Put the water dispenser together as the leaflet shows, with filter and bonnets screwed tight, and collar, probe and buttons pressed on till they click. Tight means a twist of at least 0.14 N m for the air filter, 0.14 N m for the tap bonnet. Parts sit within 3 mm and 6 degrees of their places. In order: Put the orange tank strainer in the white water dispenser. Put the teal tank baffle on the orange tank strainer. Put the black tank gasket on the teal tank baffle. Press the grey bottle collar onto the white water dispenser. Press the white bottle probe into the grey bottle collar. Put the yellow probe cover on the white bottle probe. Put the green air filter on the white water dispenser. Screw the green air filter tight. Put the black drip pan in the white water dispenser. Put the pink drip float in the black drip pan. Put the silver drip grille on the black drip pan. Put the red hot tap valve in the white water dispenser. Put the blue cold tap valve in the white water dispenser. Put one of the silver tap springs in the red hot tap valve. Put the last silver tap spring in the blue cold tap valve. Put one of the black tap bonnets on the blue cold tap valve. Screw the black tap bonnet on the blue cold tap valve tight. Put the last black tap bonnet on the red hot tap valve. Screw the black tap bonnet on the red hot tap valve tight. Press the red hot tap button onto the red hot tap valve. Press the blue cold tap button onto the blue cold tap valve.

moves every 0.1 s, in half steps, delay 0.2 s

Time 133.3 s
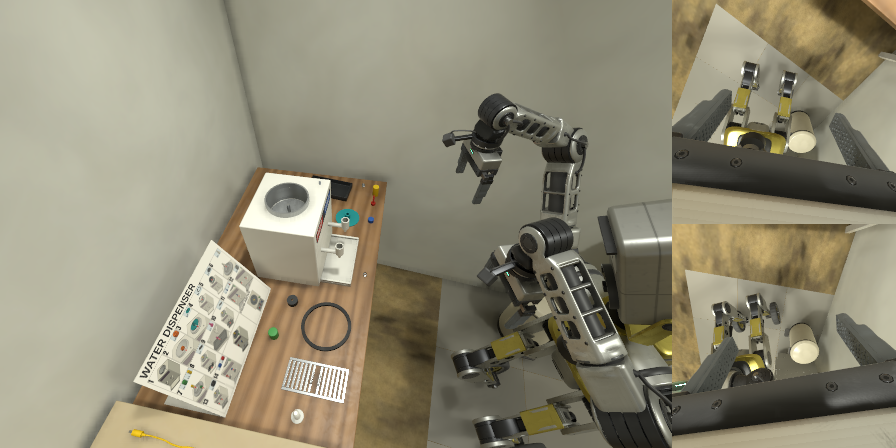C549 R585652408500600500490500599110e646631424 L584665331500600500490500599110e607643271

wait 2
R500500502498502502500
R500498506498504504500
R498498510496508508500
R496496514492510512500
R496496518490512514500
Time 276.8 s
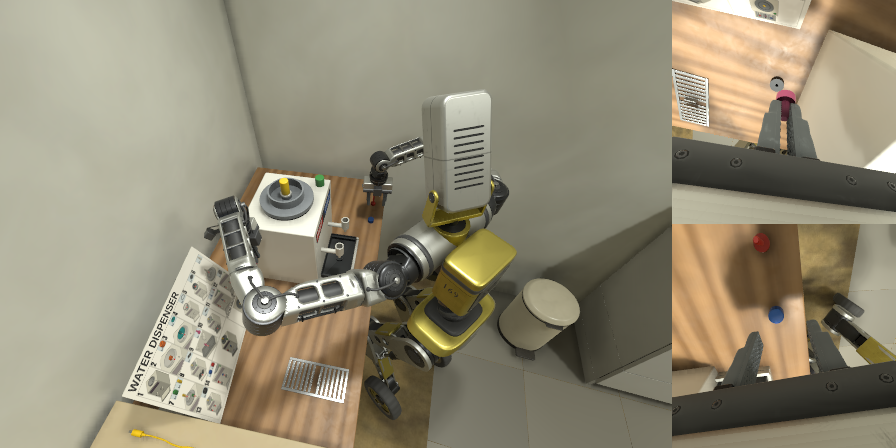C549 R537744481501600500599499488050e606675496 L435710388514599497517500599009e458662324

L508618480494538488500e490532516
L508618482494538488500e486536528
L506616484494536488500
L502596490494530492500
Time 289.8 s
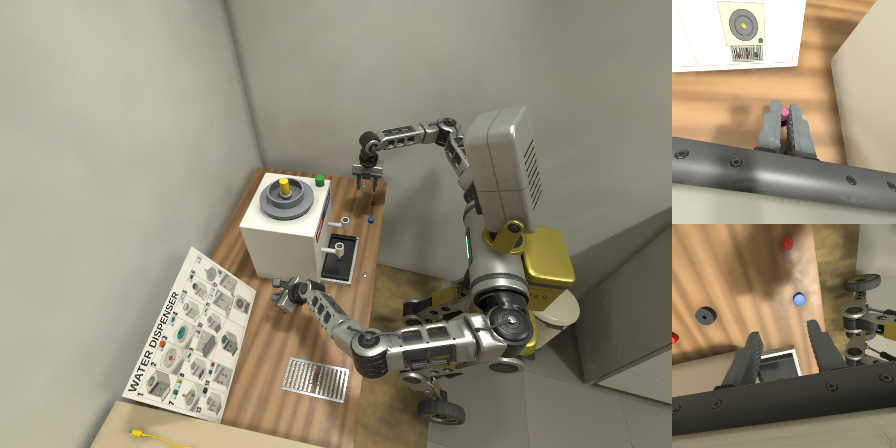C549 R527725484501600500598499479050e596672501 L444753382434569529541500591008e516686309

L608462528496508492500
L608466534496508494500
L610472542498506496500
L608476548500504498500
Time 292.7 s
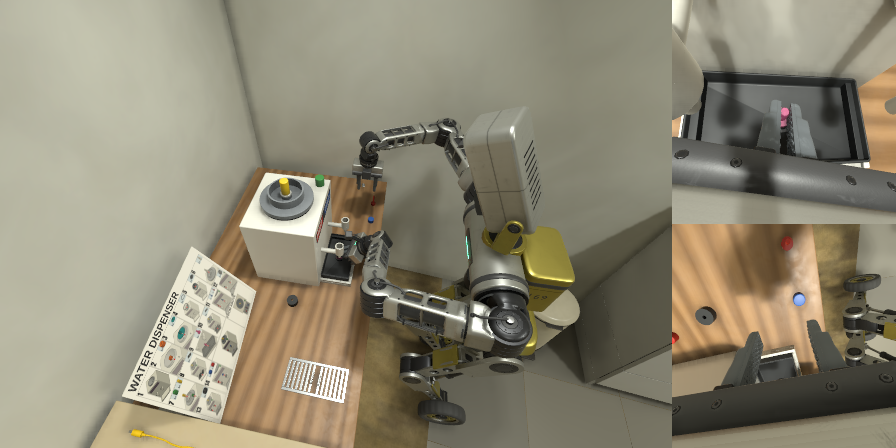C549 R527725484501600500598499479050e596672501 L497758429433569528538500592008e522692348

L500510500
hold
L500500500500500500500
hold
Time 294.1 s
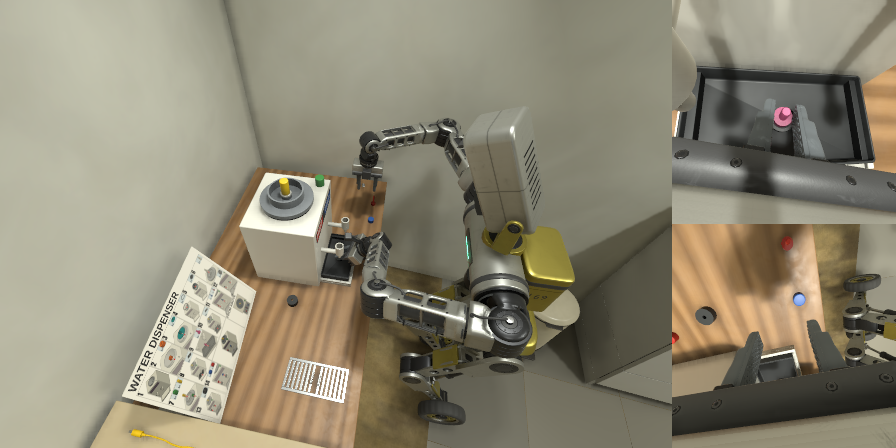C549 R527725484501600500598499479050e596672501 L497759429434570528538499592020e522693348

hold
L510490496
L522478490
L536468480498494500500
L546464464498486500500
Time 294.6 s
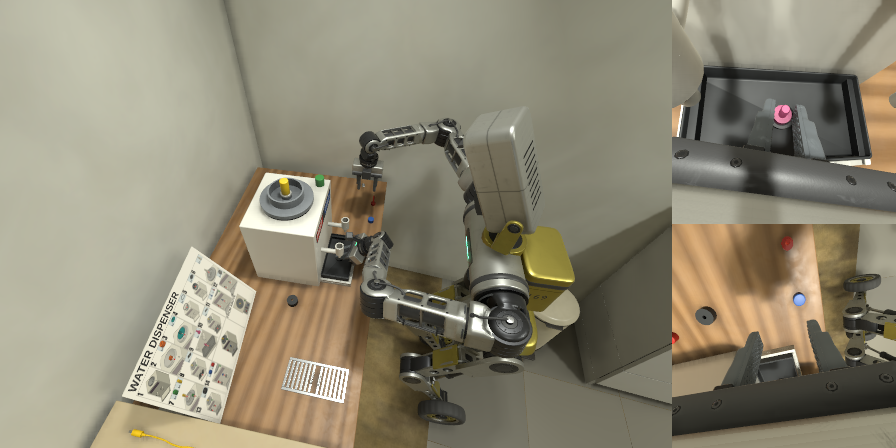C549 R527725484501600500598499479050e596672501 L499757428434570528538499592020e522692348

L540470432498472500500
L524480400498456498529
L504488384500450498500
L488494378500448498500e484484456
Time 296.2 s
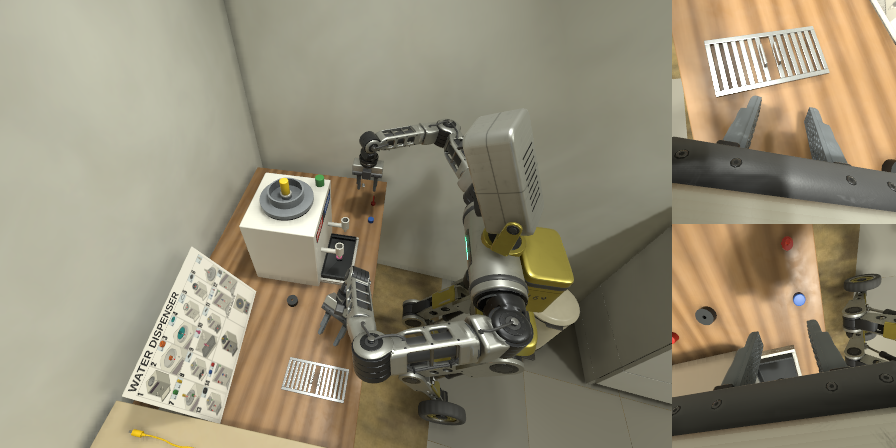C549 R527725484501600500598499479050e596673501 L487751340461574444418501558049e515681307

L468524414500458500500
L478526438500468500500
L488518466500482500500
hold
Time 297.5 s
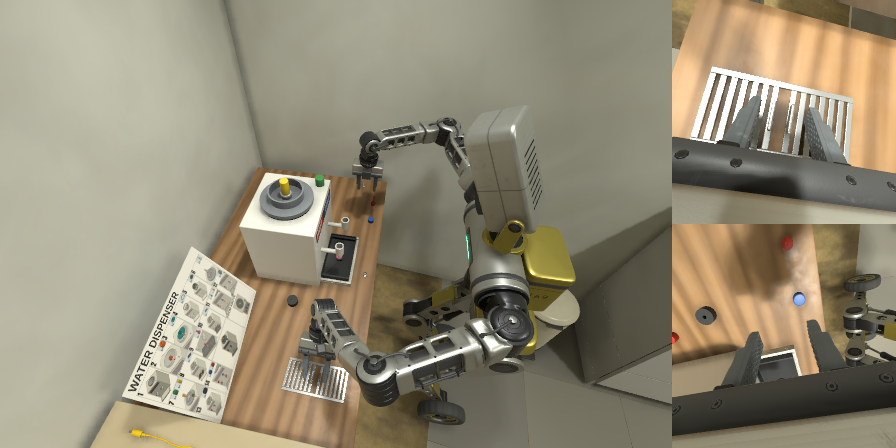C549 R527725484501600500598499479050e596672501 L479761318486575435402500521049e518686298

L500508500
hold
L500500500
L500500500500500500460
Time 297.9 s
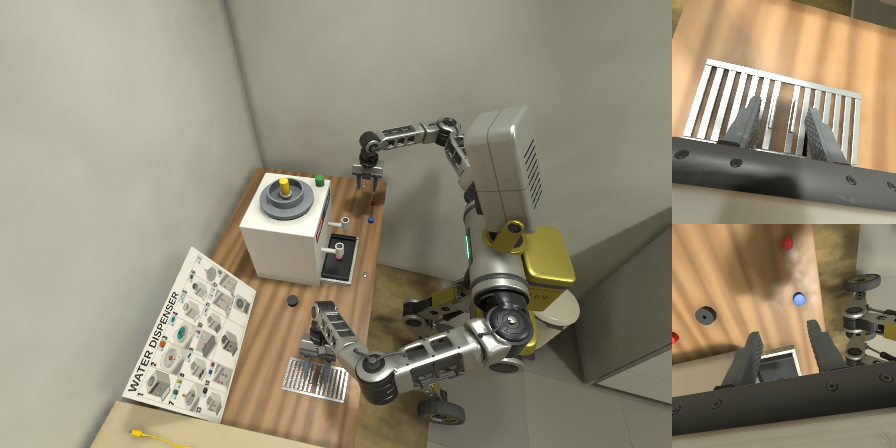C549 R527725484501600500598499479050e596672501 L479765318486575435402500521049e518688298

L500500500500500500460
L500500500500500500460
L500500500500500500490
L500500500500500500490
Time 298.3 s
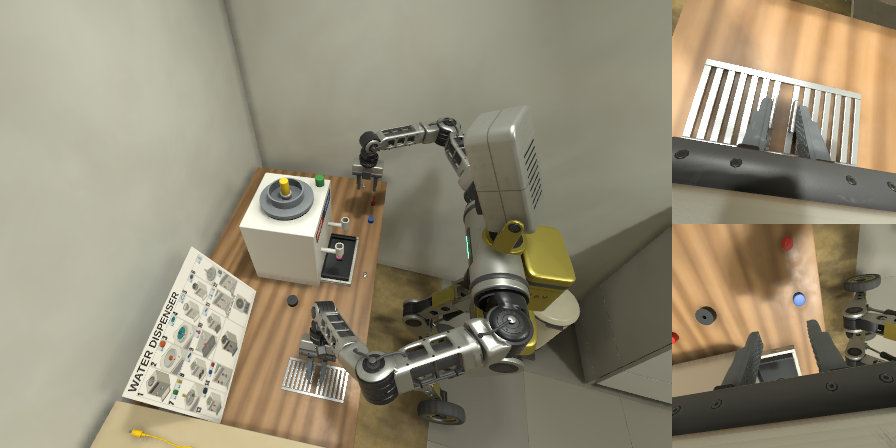C549 R527725484501600500598499479050e596672501 L479765318486575435402500521027e518688298

L500500500500500500490
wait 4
L500484500
L504468504500502500500
L516452526500518500500
L532444552500536500500
L540448576498546500500
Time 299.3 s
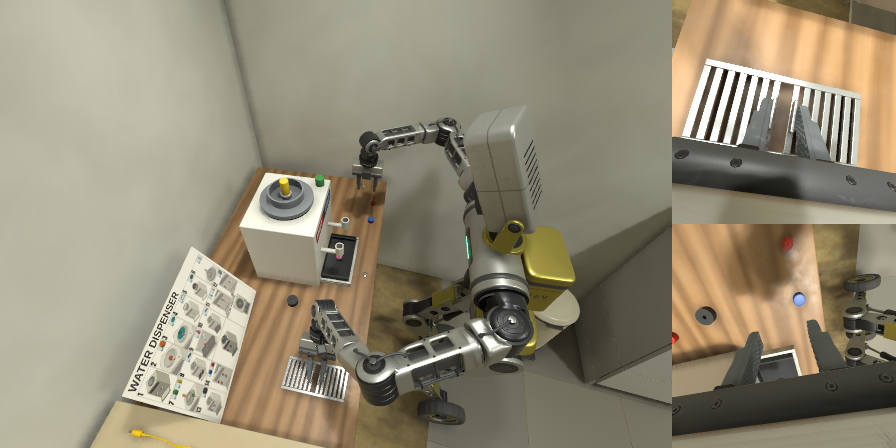C549 R527725484501600500598499479050e596672501 L479761318486575436402500522027e518686297

L542462590498550500500
L544472600500552500500
L544478604500552500500
L542484608500552500500
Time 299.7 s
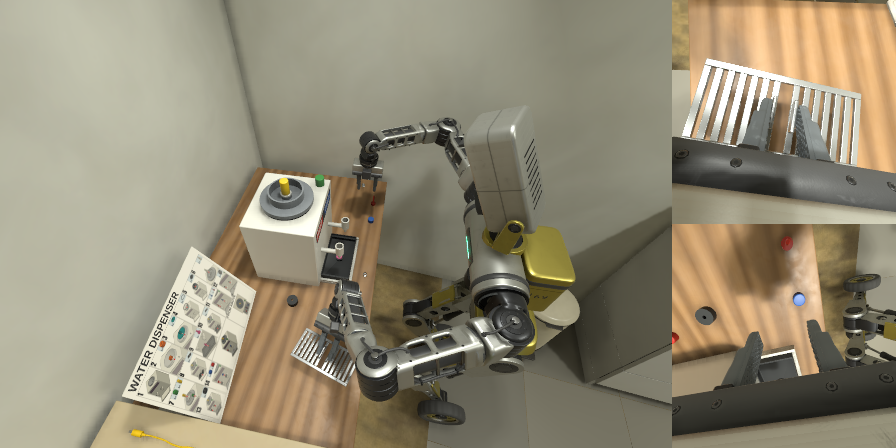C549 R527725484501600500598499479050e596672501 L487751334465575444415500552027e517680300

L542490612500550500500
L540494614500546500500
L538496614500544500500
L534498614500544500500
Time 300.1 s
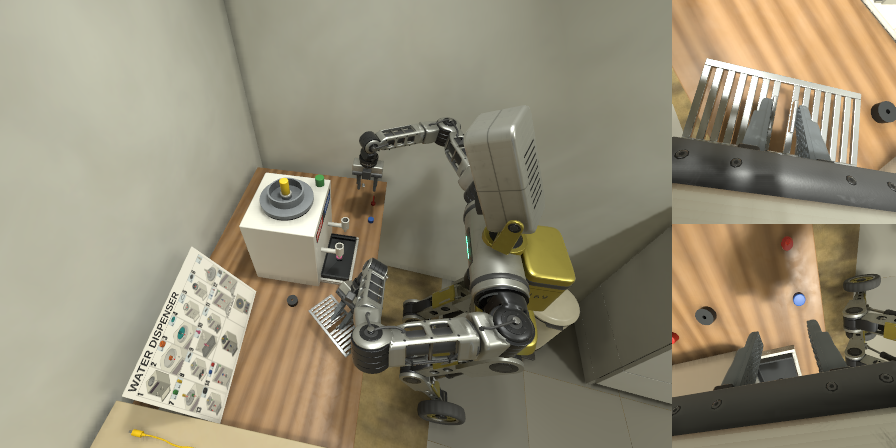C549 R527725484501600500598499479050e596672501 L497747357446575461442500581027e515678313

L532500616500542500500
L530502618500538498500
L526506618502538498500
L516508618502536500500
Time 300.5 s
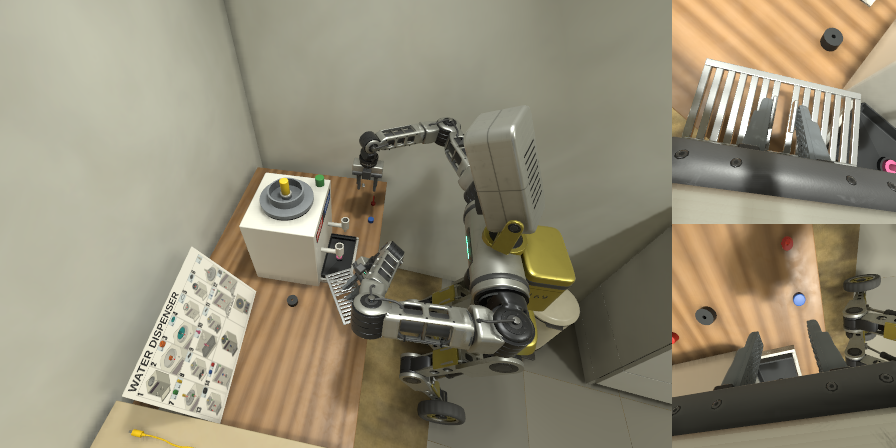C549 R527725484501600500598499479050e596672501 L505746383436574481472500596027e516678331

L506510618500534500500
L488512618500532500500
L472514608502530500500
L458512580502526500500
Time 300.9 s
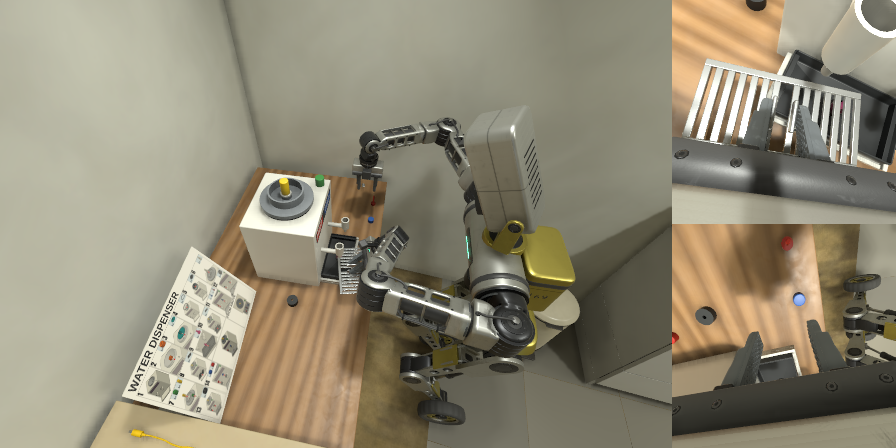C549 R527725484501600500598499479050e596672501 L508748409434575498498501600027e521679348

L454508548502520500500
L468504520
L486502504
L496500498500500500500
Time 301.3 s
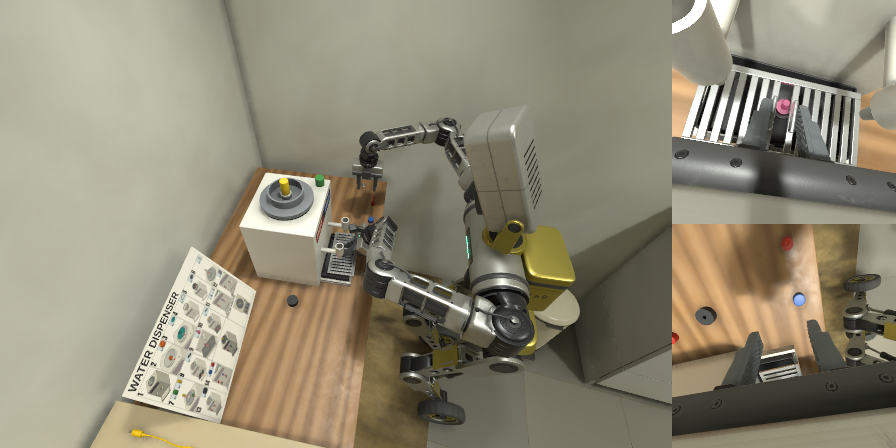C549 R527725484501600500598499479050e596672501 L501751428435575511518500598027e525682356

L498500498
hold
hold
L494502500500500504500
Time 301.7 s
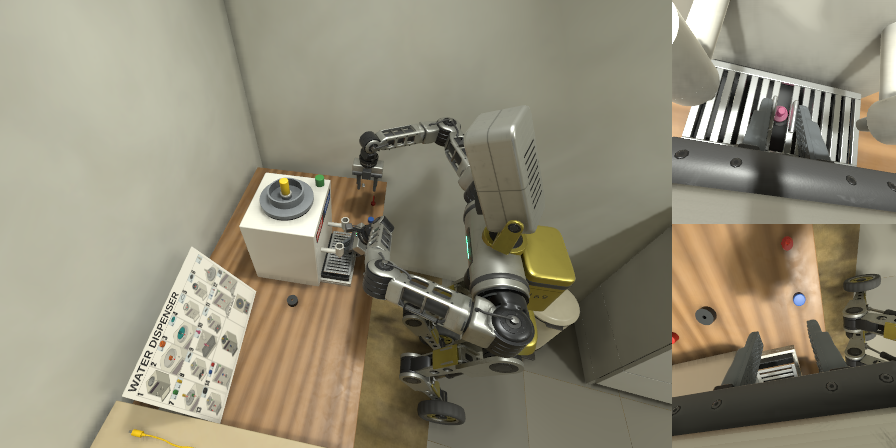C549 R527725484501600500598499479050e596672501 L499751428435575512519500598027e525682356

L490502500498500508500
L490504500498500508500
L494506500498500506500
L496508500
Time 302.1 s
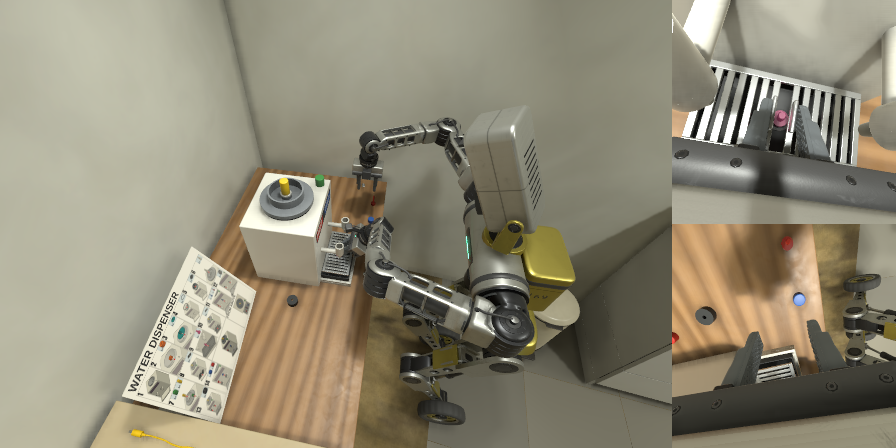C549 R527725484501600500598499479050e596672501 L498752428432573512519502598027e525682356

L500508500500500502500
L500506498
L500504496
L500506498
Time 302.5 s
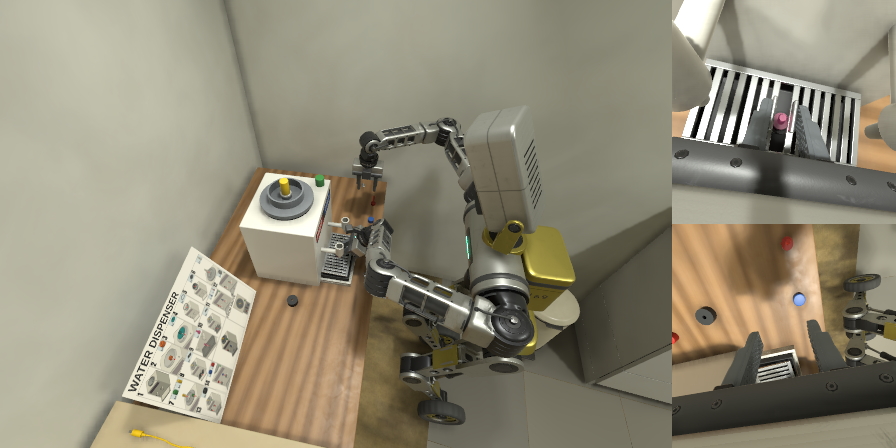C549 R527725484501600500598499479050e596672501 L497753428431571511519503598027e526683357

L502506500
L504504502
L506502504
L504504504500500498500
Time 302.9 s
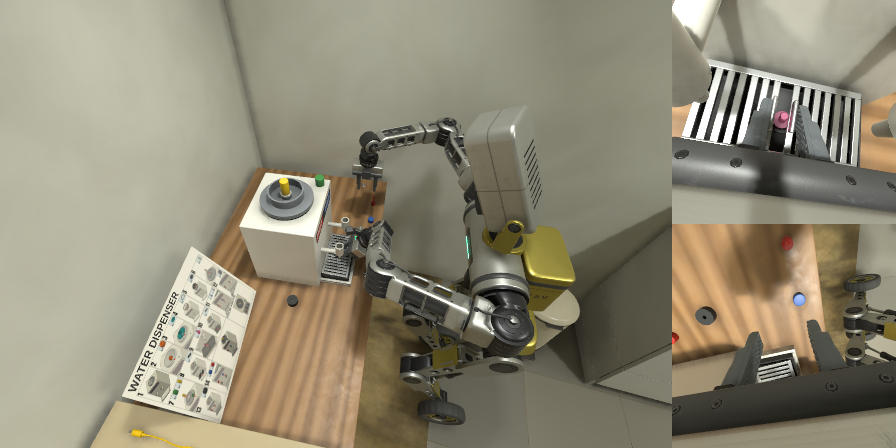C549 R527725484501600500598499479050e596672501 L497755428431571512519503598027e526684357

L500506502502500494500
L498508500502500492500
L498508498502500492500
L498506498502500494500
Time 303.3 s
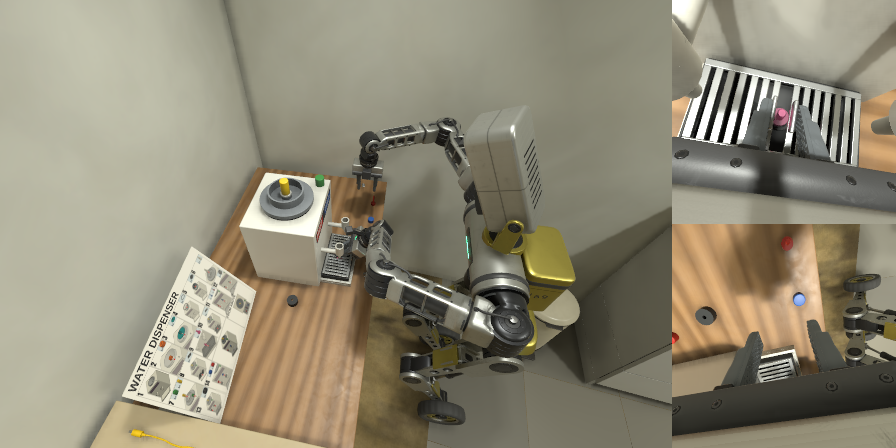C549 R527725484501600500598499479050e596672501 L498756429433573512519501598027e526685358

L498506498
L500508498
L500510500
hold
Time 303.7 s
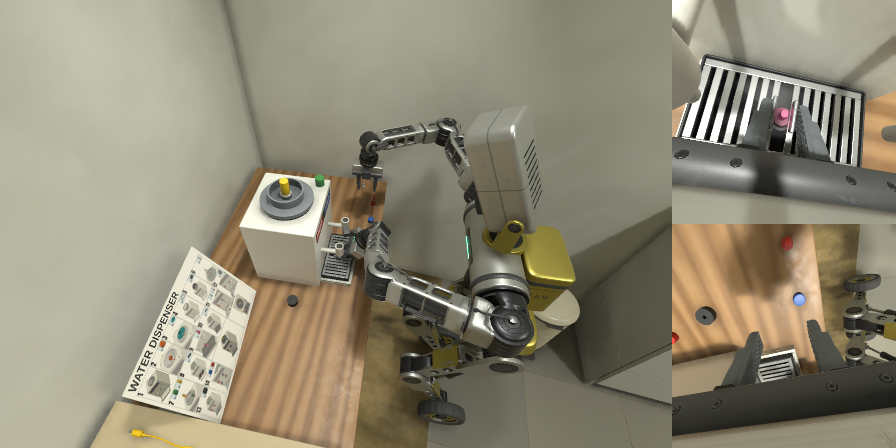C549 R527725484501600500598499479050e596672501 L497757428435575513519500598027e525686356

hold
L500500500
hold
hold
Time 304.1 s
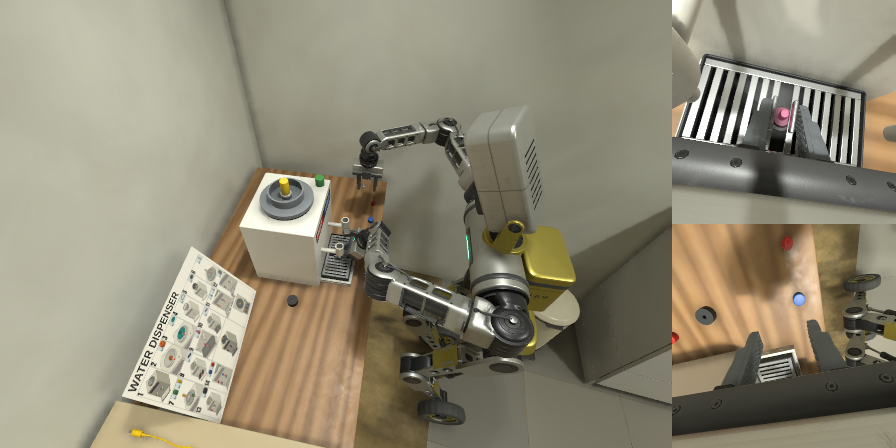C549 R527725484501600500598499479050e596672501 L497757428435575513519500598027e525686356

hold
R492474502 L500500500500500500515
R484444502 L500502500500500500512
R474416502
R470404504 L502498500
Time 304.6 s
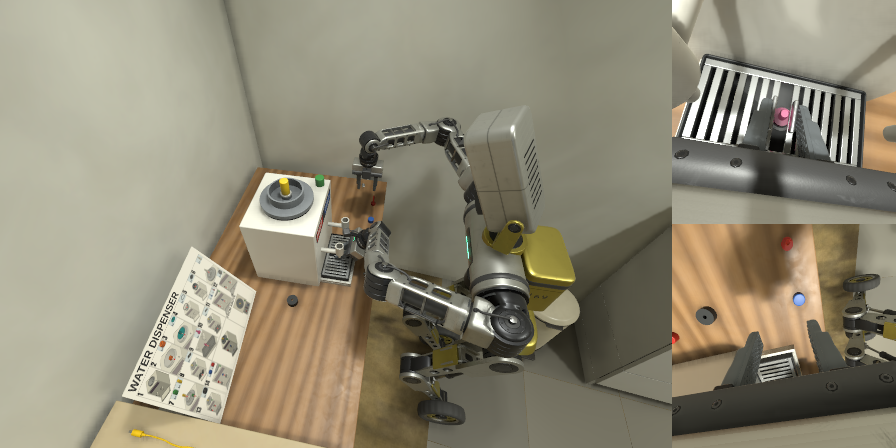C549 R526723484501600500598499479050e596671500 L497757428435575513519500598034e525686356

R474414504 L512490498
R482436502 L526478496
R490464502 L548464490498500496500
L566452486498500492500
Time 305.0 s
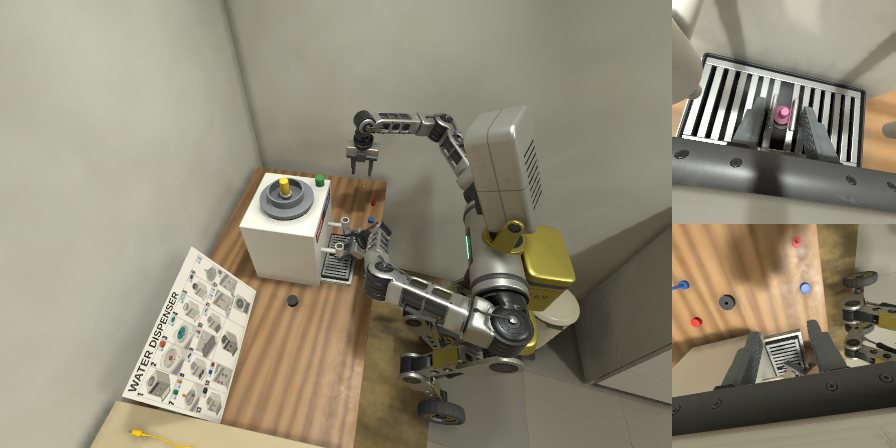C549 R520704485501600500598499479050e589665498 L498757428435575513519500598039e525685356

L584444484498500484500
L592436482496498478511
L584420482494498476500
L570406486494500476500
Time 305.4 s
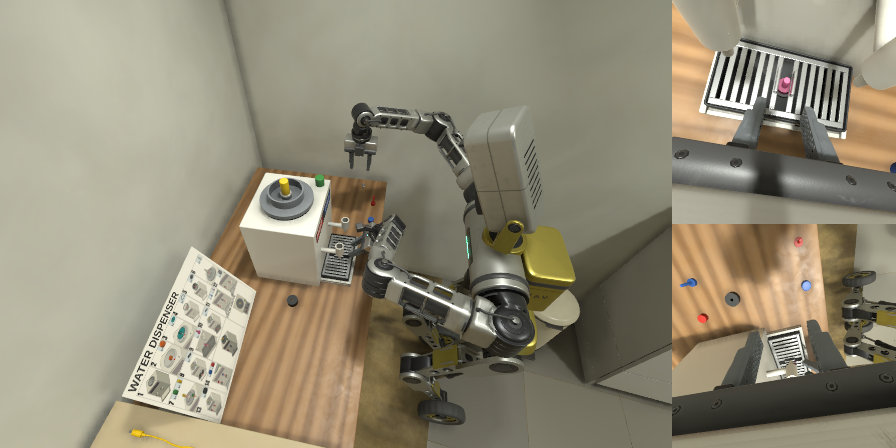C549 R519699485501600500598499479050e587664497 L513747426440579512520499598039e524678354

L556396490494500474500
L546396490494500476500e500460490
L542414492494500480500e504474500
L536438494496500484500e504478500
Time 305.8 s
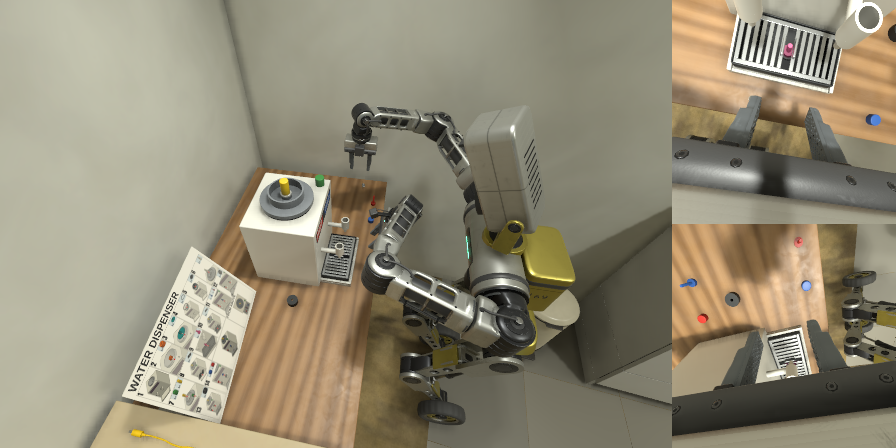C549 R519699485501600500598499479050e587664497 L528727422456589509519499598050e523668352

L520466496e504486502
hold
hold
hold
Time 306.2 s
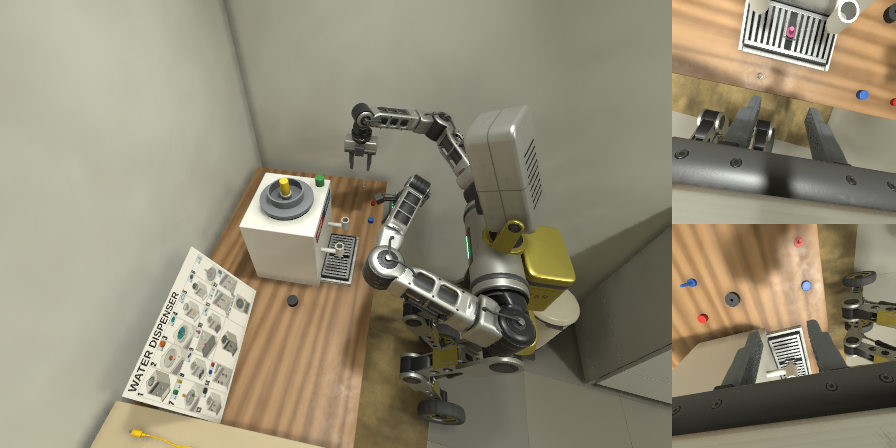C549 R519699485501600500598499479050e587664497 L536712421466594507519500598050e524663352

L502500500 B504500500
B516500499
B531500499
B545500499
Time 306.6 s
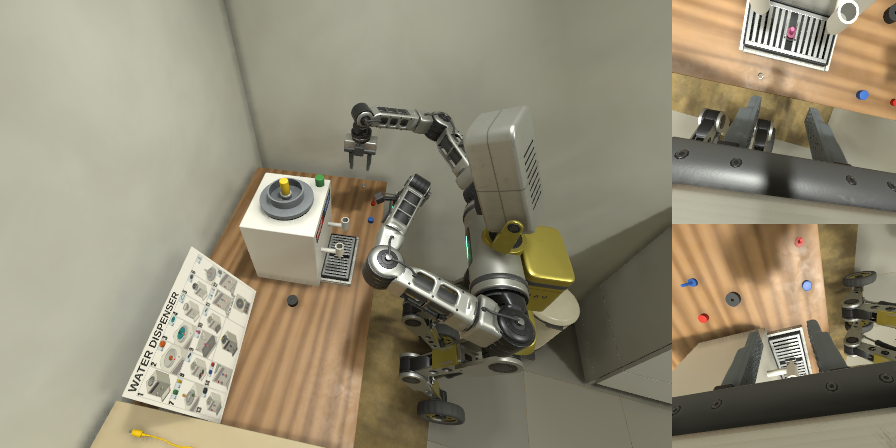C549 R518699485500600500598500479050e586664497 L535712421466594507519500598050e523663352

B552500498
B553500498
B547500498
L500500500 B535500499
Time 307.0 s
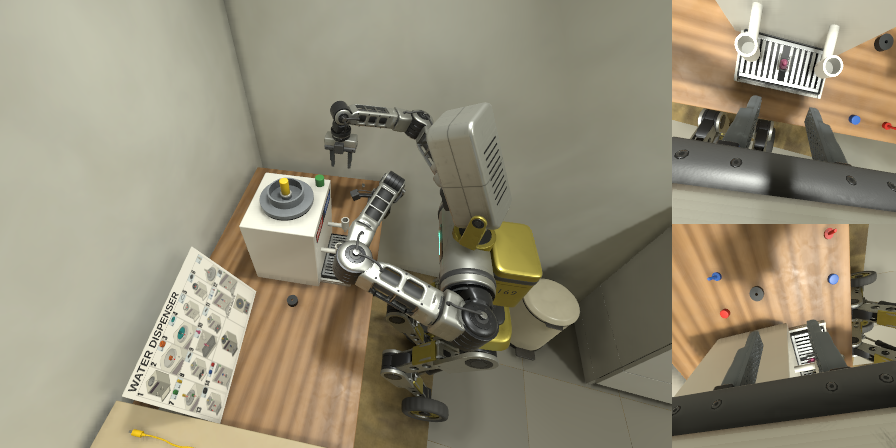C549 R499699489501600500598499478050e570664501 L515712425466594507520500598050e506663356

B520500499
L504498500500500500500 B505500496
B498500485
B498500469
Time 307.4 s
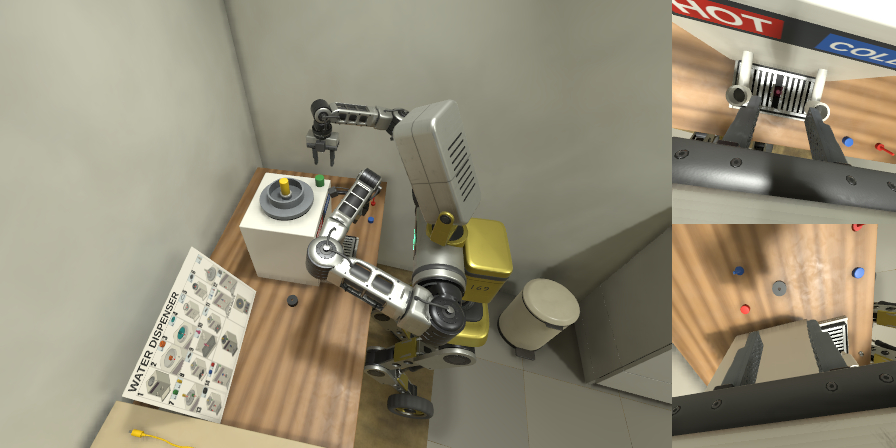C549 R486700492501600500597499478050e554664504 L502713428466594507520500598050e490663359

R502500502 B500500453
L500500502 B501500442
R502500502 B501500436
R502500500 B500500436
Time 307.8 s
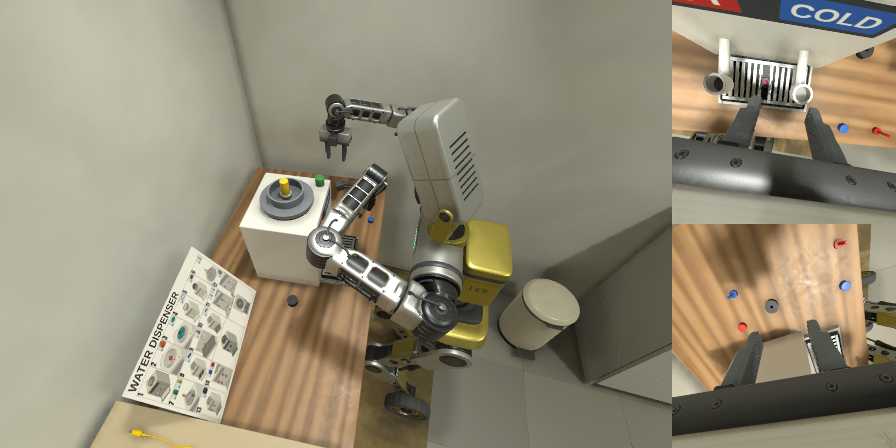C549 R500699502501600500594499467050e566664506 L509712436467594511531500595050e489663367

B500500441
B500500451
B500500465
R498500500 B500500482
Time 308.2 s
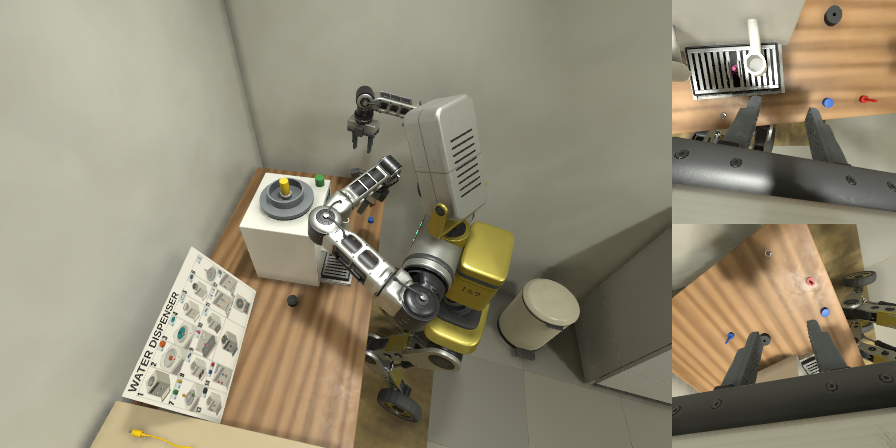C549 R525699514500600500587500450050e591664506 L522712448470594517548500588050e489663384

hold
R496500498 L498502498
hold
L500500500
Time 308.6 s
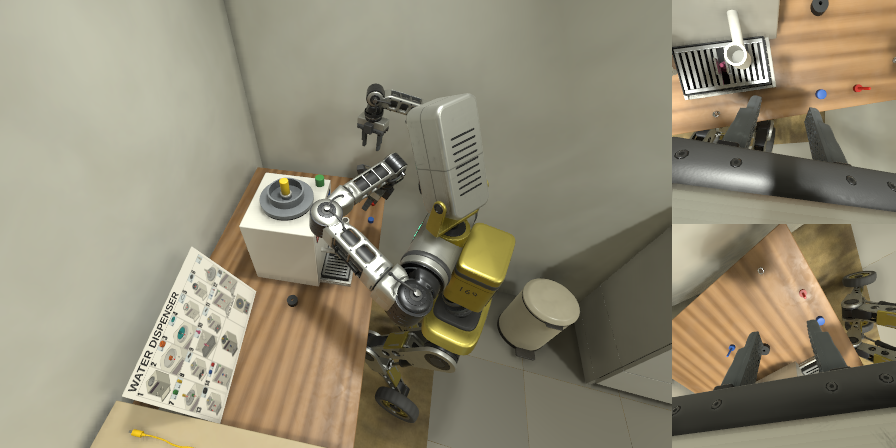C549 R532699517500600500584500446050e600664504 L525712451471594518552500585050e490663391

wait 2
R500504498500500500478 L498500496
R504526492500494500500 L488502474498504498500
R508554486500488500500 L476504448496508496510
R512582478500482500500 L462504420496510492500
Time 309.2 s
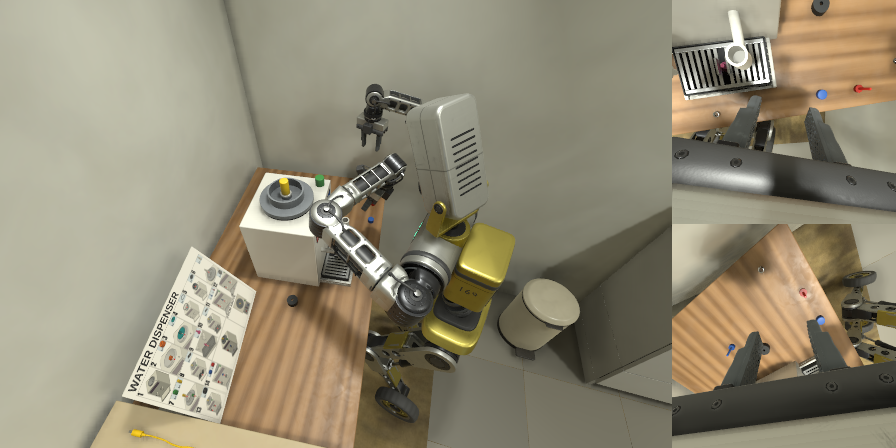C549 R531700516501600500584499446043e599664504 L525712451471594518552500585050e489663390

R516600472500478500500 L454504398494512492500
R518608468500476500500 L452504388492512492500
R518608468500476502500 L452502388492512492500
R516610470500476500500 L450502388492510492500
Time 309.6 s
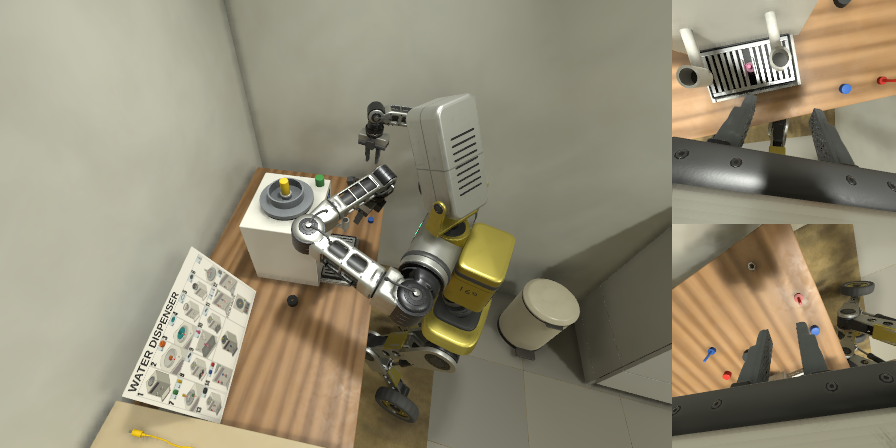C549 R534717512501600500590499457028e605670505 L517713434477596517559500581060e477665376

R514606474500478500500 L450504388492506492500
R510588482498480500500e502516502 L448504390492502492500
R506566490498486500500e500510500 L446506392492498492500
R502534496500492502500e500506500 L440514394492496492500
